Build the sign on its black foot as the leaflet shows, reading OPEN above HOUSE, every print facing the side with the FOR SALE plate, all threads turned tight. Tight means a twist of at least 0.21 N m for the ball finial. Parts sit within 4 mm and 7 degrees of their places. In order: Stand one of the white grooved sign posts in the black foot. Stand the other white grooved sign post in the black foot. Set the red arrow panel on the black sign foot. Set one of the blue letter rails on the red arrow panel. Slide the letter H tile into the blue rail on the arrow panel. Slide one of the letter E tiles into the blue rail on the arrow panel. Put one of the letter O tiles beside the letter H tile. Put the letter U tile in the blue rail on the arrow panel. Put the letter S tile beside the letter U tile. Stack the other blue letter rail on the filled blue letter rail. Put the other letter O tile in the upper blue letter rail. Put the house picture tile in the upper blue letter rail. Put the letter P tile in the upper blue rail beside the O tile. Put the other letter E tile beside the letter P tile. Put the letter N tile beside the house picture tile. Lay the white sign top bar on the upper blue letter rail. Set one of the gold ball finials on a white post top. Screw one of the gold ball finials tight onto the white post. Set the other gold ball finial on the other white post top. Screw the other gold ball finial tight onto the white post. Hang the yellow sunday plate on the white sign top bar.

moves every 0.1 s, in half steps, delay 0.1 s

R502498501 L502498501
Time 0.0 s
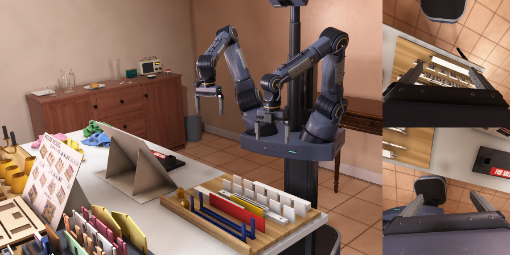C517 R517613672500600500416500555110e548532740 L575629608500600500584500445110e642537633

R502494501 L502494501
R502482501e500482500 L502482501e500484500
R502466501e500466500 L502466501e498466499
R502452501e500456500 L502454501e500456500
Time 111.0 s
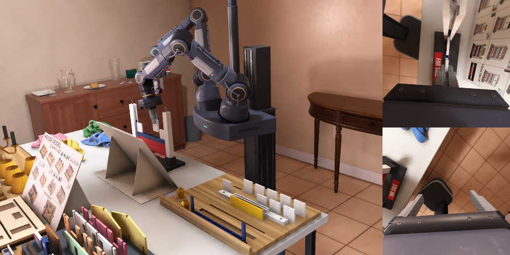C517 R451611813500600500520500598110e516509811 L451633706516597482424501435005e491532674

L502518499e493506508
hold
L503502498
hold
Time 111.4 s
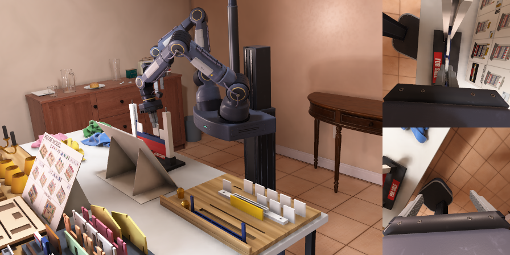C517 R451611813500600500520500598110e516509811 L451635706516597482424500435005e490532676

hold
hold
hold
L502498496
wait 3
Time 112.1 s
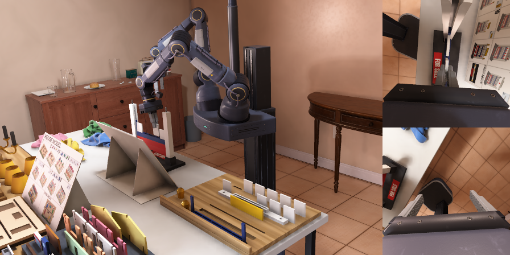C517 R451611813500600500520500598110e516509811 L451635706516597482424500435005e490532675

L503500498
L505502497
L506504494498498501500
L506506494
L505508497
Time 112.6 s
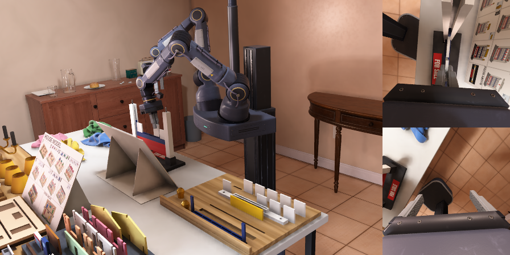C517 R451611813500600500520500598110e516509811 L451636705516597481425500434005e490532675

L503510498
L502510499e497502506
L502510499e498502508
L502508499e496504505
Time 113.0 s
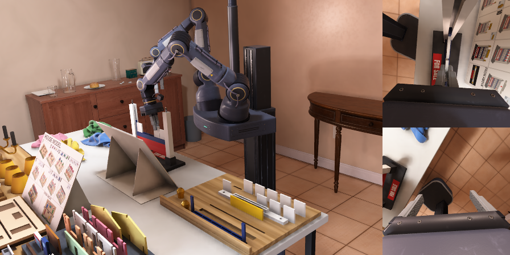C517 R451611813500600500520500598110e516509811 L452639705516597481425500434005e489533676

L502508499e497504502
L502508499e497502502
L503506498e498502504
L503502498
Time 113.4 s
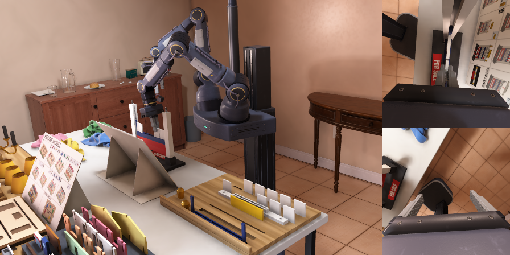C517 R451611813500600500520500598110e516509811 L451641705516597481425500434005e488533677

hold
L502500499
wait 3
L502500499500500500515
hold
hold
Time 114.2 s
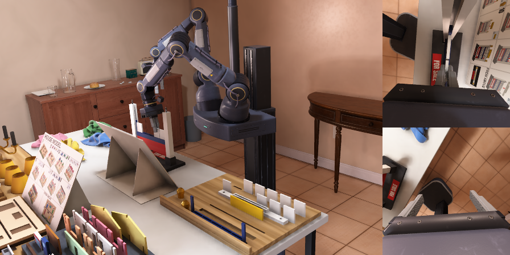C517 R451611813500600500520500598110e516509811 L451641705516597481425500434005e488534677

hold
hold
hold
L503492498
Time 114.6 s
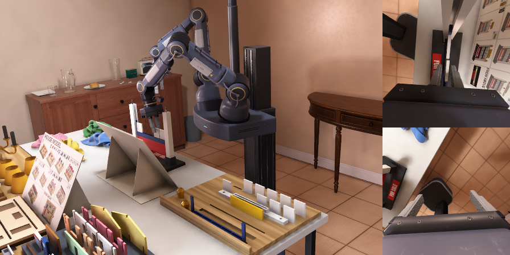C517 R451611813500600500520500598110e516509811 L451641705516597481425500434020e488534677

L503482498
L503464498
L502444496
L502432476
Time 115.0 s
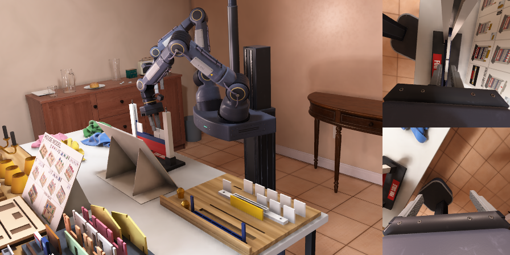C517 R451611813500600500520500598110e516509811 L452636705516597481425500434020e492530676

L501432442
L502452414503500501500
L501474396
L503494388501502502500
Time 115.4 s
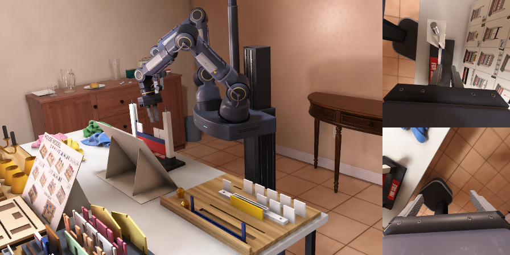C517 R451611813500600500520500598110e516509811 L451623691515597483425500434020e500525666

L508504389501502502500
L518508391502500503500
L534512393504500502500
L546512398504502502500
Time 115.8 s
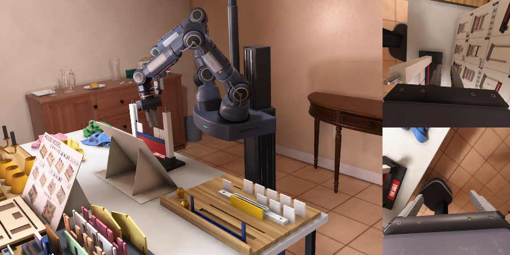C517 R451611813500600500520500598110e516509811 L454625667514598484424500435020e509523655

L554512405502502503500
L560512406502500503500
L564512411
L570514412504502502500
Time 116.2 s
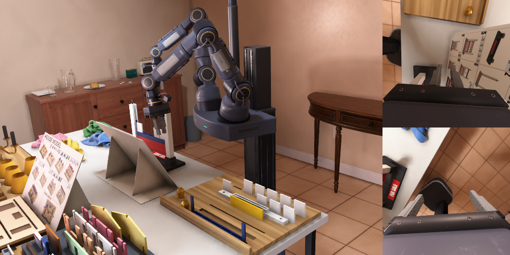C517 R451611813500600500520500598110e516509811 L465628646511598486424500435020e521520647

L570514417
L574512416502500503500
L575512421502500503500
L577512422
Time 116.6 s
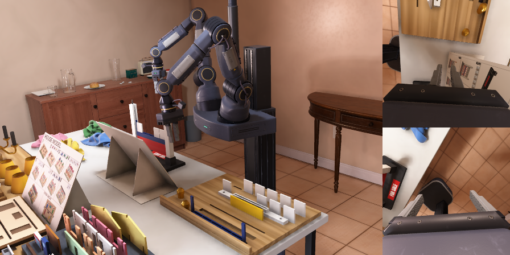C517 R451611812500600500520500598110e516509811 L480631628509599489423500436020e533519642

L577512422504502502500
L579512425
L583514423502500503500
L580514427502500503500
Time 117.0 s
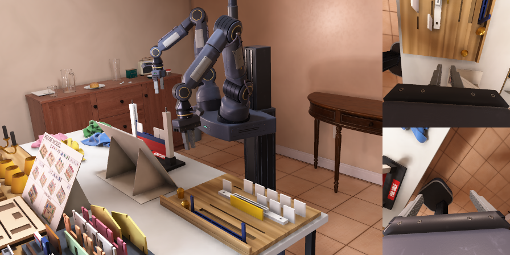C517 R451611812500600500520500598110e516509811 L497634611508599491423500437020e542519639

L580512427503502501500
L585512427503502501500
L583512428502500503500
L583512428502500503500
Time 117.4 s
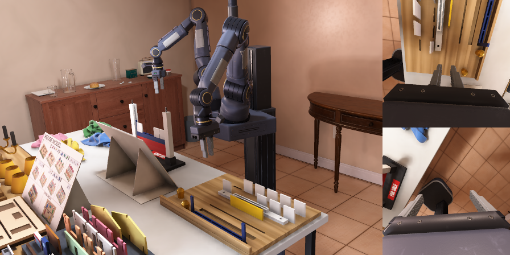C517 R451611812500600500520500598110e516509811 L515637594506600493422500437020e549521636

L582512430502502503500e536522470
L584514429503502501500e549530465
L585512427503502501500e557536463
L585512427504502502500e563542464
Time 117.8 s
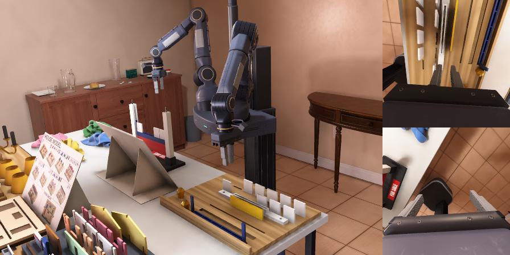C517 R451611812500600500520500598110e516509811 L533640579504600496422500438020e558527628

L582512430502500503500e566546467
L582514430502500503500e569554468
L582516430e572564468
L584520429501500502500e563570469
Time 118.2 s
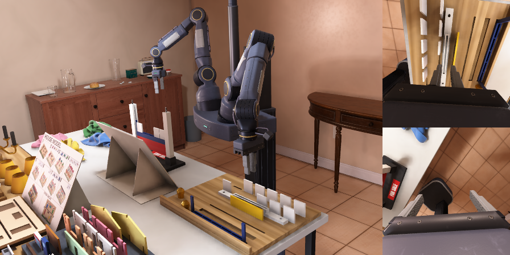C517 R451611812500600500520500598110e516509811 L550643562501600498421500439020e573539621

L582522430501500502500e547572469
L579530432501502502500e540580468
L574544435e530590467
L562556447500500500500
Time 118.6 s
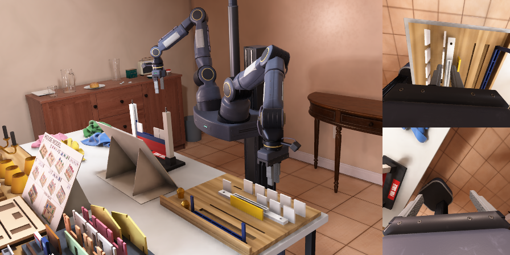C517 R451611812500600500520500598110e516509811 L568649547500600500421500439020e582557614

L539562467
L519556485
L505538497
L498518501
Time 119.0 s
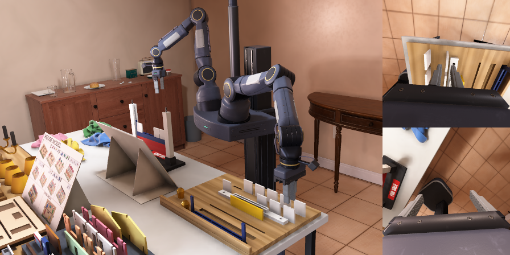C517 R451611812500600500520500598110e516509811 L575662541500600500421500439020e583569610

L498506501
hold
hold
hold
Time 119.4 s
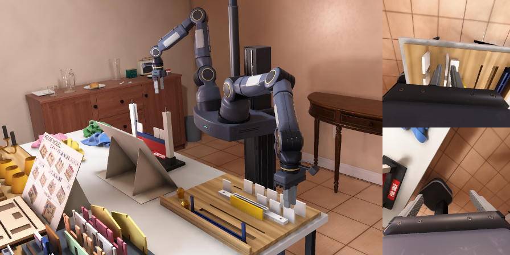C517 R451611812500600500520500598110e516509811 L575664540500600500421500439020e583569610

hold
L499496503
L498496504
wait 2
L499498503
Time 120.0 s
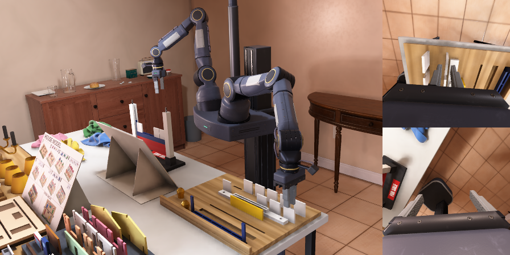C517 R451611812500600500520500598110e516509811 L575663541500600500421500439020e583569610

hold
L499500503
L499506503
L499516503
L499528503
L499534503
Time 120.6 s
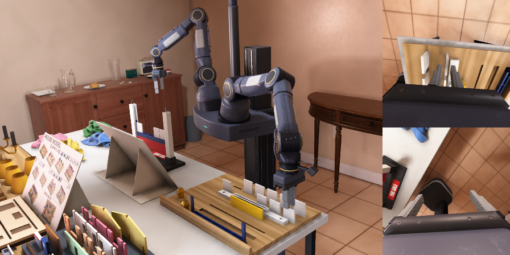C517 R451611812500600500520500598110e516509811 L575666541500600500421500439020e583571610

L501530502500500500500
L501520502
L501508502
hold
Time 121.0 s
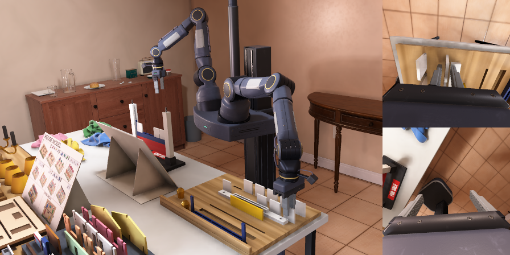C517 R451611812500600500520500598110e516509811 L575672541500600500421500439020e582575609

hold
L501498502500500500480
hold
hold
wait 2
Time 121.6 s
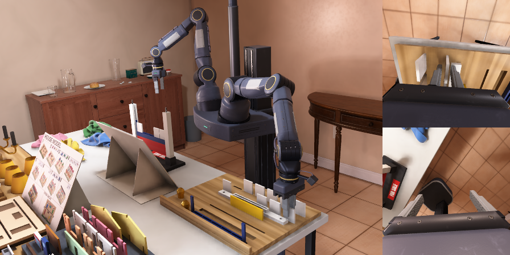C517 R451611812500600500520500598110e516509811 L575672541500600500421500439008e582575609

hold
hold
L501488502
L501478502
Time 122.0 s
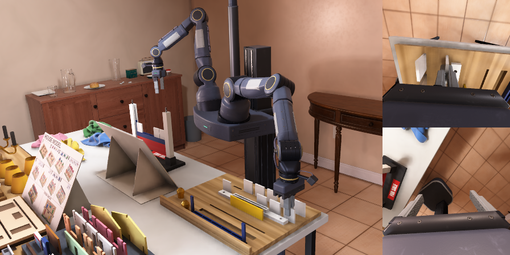C517 R451611812500600500520500598110e516509811 L575672541500600500421500439005e582575609

L499466503
L499456503
L499434503
L495420507
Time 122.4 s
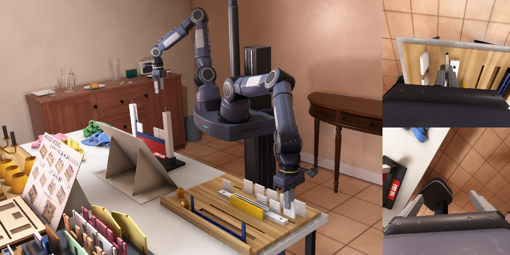C517 R451611812500600500520500598110e516509811 L575662541500600500421500439005e583568611

L474422526
L450434549
L433452564
L423466571
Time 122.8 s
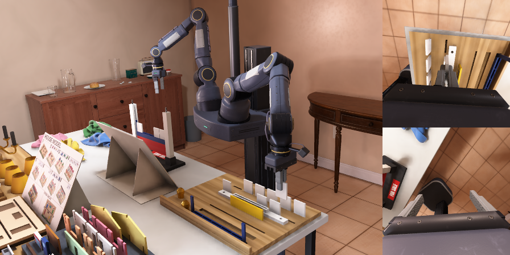C517 R451611812500600500520500598110e516509811 L565648550500600500421500439005e582552616

L416476575
L417480577501498502500
L421482575
L417484577
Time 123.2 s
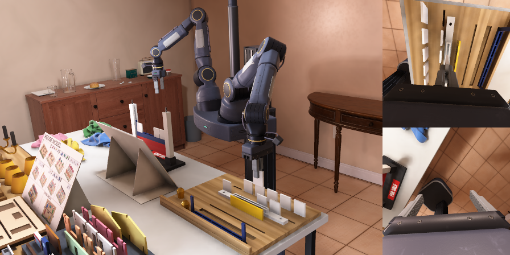C517 R451611812500600500520500598110e516509811 L547644566500600500421500438005e576539622

L419484576
L420482573
L418482574
L419484576500498500500
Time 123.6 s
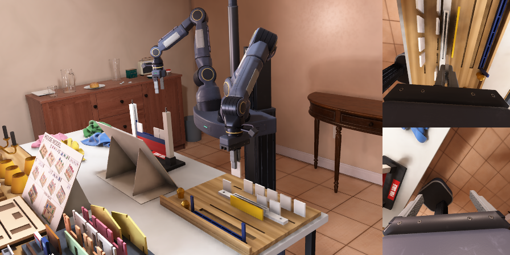C517 R451611812500600500520500598110e516509811 L530640582500600500421500438005e569531627

L417484577
L419482576
L419482576
L422484574503498501500
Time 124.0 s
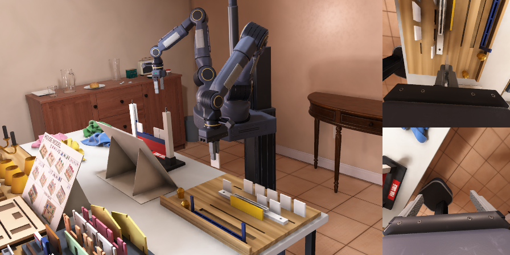C517 R451611812500600500520500598110e516509811 L512637598500600499422500437005e561526630

L421484575
L421484575e468500495
L420484578e464502493
L423484576e458504494
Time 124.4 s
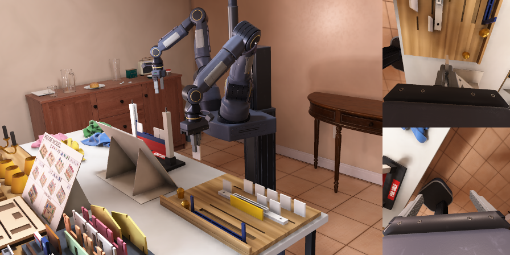C517 R451611812500600500520500598110e516509811 L494634615500600500423500437005e553526630

L423484578500498500500e451506495
L424484580e449508495
L425482579e445510497
L428482580e442512499
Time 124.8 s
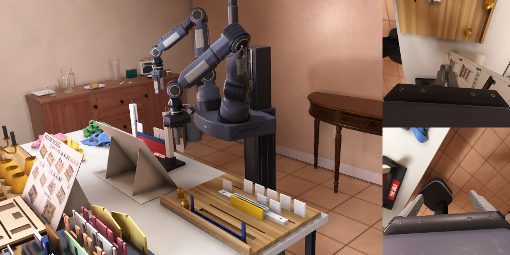C517 R451611812500600500520500598110e516509811 L477630632500600500423500436005e542527629

L429482582
L427482583
L430484583501498502500
L433484589
